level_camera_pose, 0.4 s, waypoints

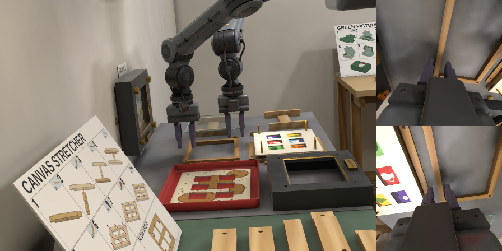R 112 420 1710, 0 100 0, -100 0 9, 30. L -46 421 1635, 0 100 0, 100 0 -10, 30. Base. Camera 1349, -2 22 98, 100 10 0
R528605677500600500400500509030 L488605659500600500600500490030 B500500500

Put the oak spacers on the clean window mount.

R528614678500600500400500509030 L488614659500600500600500491030
